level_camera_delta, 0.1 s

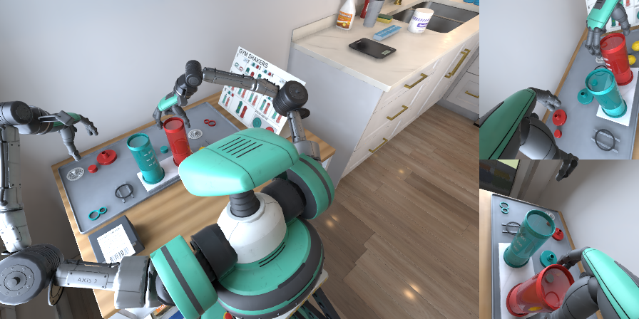R -248 576 672, 2 100 1, -100 1 7, 85, tips 15 -3 124, 24 97 126, 6 97 125, -10 41 66, -22 39 60. L -469 504 509, 1 100 1, -4 1 -100, 86, tips 16 4 124, 23 -97 125, 6 -97 125, -10 -40 66, -21 -39 59. Base. Camera 786, -1 75 66, 100 2 0

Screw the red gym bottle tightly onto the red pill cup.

R499501500498449500501t500500500i500500500m500500500r500500499l500500500 L499501500500500500501t500500500i500500500m500500500r500499500l500500500 B500500500
